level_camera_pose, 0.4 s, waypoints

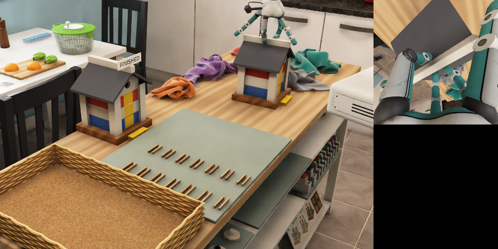R 308 462 1636, -2 100 -1, 49 2 87, 36, tips 0 -26 146, 111 -36 131, 15 21 146, -16 21 147, -113 -37 129. Base. Camera 696, 1 45 89, 100 -1 0
R577616659498600499549502587036t500500500i500500500m500500500r500500500l500500500 B500500500

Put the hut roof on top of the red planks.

R578609658498600499549502587037i502499498r500500499
